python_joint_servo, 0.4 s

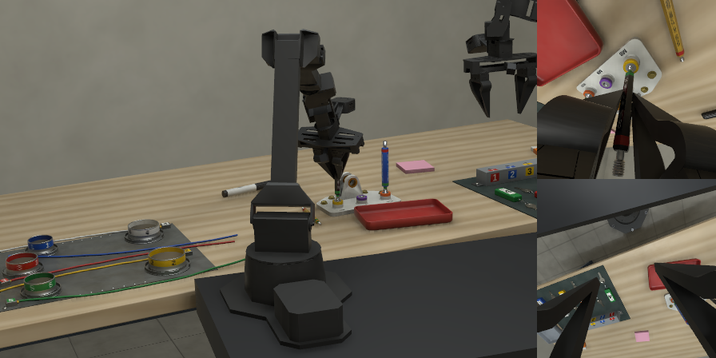R joints 62 29 49 1 104 60, 286 -41 255, -3 -1 -100, -3 100 -1, 66. L joints 25 25 92 13 40 -29, 528 222 90, 30 -30 -90, 71 70 1, 11. Camera -1266 807 638, 93 -22 -28, -25 -97 -4
right.servo_j([1.078, 0.504, 0.850, 0.023, 1.812, 1.050])
right.gripper.move(0.066)
left.servo_j([0.431, 0.430, 1.604, 0.225, 0.705, -0.510])
left.gripper.move(0.011)

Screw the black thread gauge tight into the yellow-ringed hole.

left.servo_j([0.342, 0.533, 1.430, 0.459, 0.997, -1.258])
left.gripper.move(0.029)
